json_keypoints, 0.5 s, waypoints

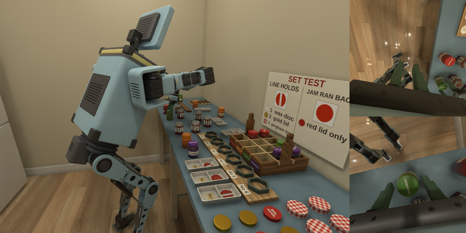R 400 40 69, -23 12 -97, 50 87 -1, 68. L 329 312 224, -1 0 -100, 75 -66 -1, 22. Base. Camera -410 -960 460, 62 72 -32, 76 -65 -1
{"right": {"points": [427.1, 25.1, 184.9, 377.9, 1.8, 69.4, 421.6, 77.7, 68.7]}, "left": {"points": [330.2, 311.7, 344.4, 345.1, 298.3, 224.3, 313.7, 326.1, 224.6]}, "base": [0.0, 0.0, 0.000]}

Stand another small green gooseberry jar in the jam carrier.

{"right": {"points": [426.8, 24.7, 184.9, 389.4, 21.8, 69.1, 409.9, 57.2, 68.8]}, "base": [0.1, 0.2, 0.000]}
